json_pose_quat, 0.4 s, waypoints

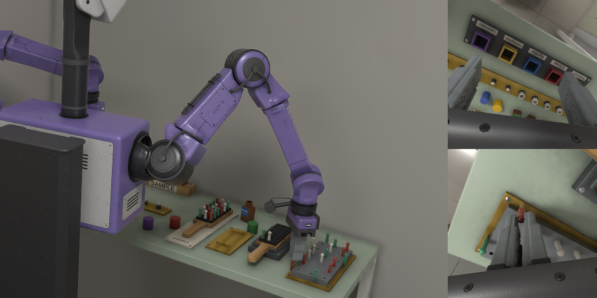R 281 -544 60, 0 0 -100, 86 52 0, 9. L 338 120 232, 0 0 -100, -13 99 0, 94. Base. Camera -1308 -760 847, 92 26 -31, 30 -95 10
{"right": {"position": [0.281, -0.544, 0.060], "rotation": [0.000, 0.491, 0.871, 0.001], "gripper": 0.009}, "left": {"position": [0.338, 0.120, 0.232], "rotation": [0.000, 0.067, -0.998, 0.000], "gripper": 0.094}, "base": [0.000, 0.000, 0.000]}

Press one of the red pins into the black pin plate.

{"right": {"position": [0.302, -0.526, 0.116], "rotation": [0.000, 0.492, 0.871, 0.000], "gripper": 0.000}, "left": {"position": [0.338, 0.121, 0.232]}}
